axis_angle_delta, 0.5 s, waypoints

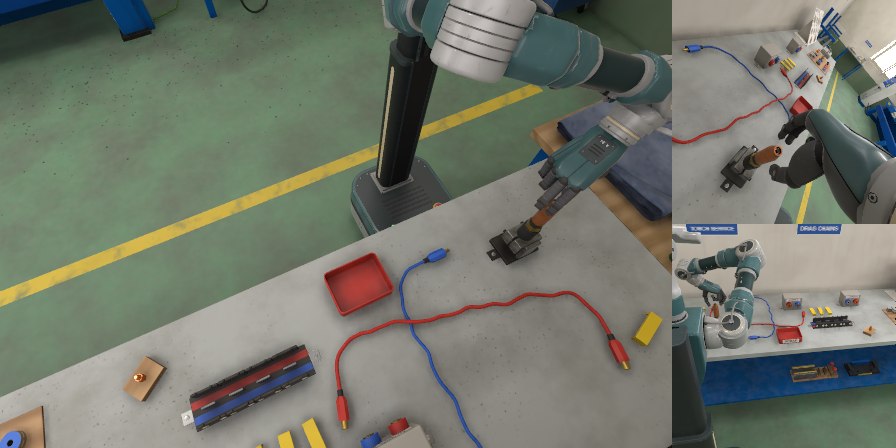R 515 -77 1028, 0 -2 -100, 19 -98 1, 41, tips 15 19 124, 24 75 125, 6 74 125, -10 40 66, -22 39 60. Base. Camera 667 -576 1608, -43 16 -89, 41 91 -3

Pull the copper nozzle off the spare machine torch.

position: 0.0 -0.2 -3.6; rotation: 0.76 -0.53 -0.37 0.1; gripper: 2.7; thumb: 0.0 0.6 0.0; index: 0.0 -0.8 0.0; middle: 0.0 -0.8 0.0; ring: 0.0 0.0 0.0; little: 0.0 0.1 0.0
base: 0.0 0.0 0.0
